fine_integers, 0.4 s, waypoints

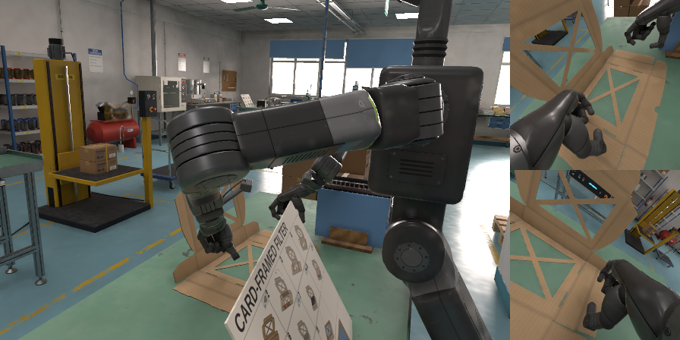R 333 -169 76, 1 8 -100, 99 -11 0, 27, tips 16 18 107, 16 76 107, 6 44 74, -10 40 66, -22 39 60. L 376 113 76, -40 -16 -90, -69 70 18, 17, tips 17 -23 106, 17 -68 108, 6 -43 75, -10 -40 66, -21 -39 59. Base. Camera -7 856 502, 40 -89 -23, -91 -41 4
33346,-16939,7635,-23008,-20545,-962,2722,1601,1784,10670,1614,7627,10726,611,4383,7437,-962,3998,6611,-2156,3898,5983,37619,11343,7578,10739,-24785,-165,1733,1718,-2329,10640,1710,-6811,10760,635,-4313,7469,-999,-3976,6567,-2110,-3905,5939,0,0,0

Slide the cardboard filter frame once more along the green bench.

33310,-16948,7649,-23012,-20565,-984,2736,1581,1812,10655,1585,7639,10727,612,4336,7427,-1013,3998,6621,-2096,3887,5984,36991,6349,6081,11001,-25091,-348,1389,1662,-2611,10584,1754,-6520,10660,635,-4313,7319,-998,-4076,6517,-2157,-3900,5916,6,1,0
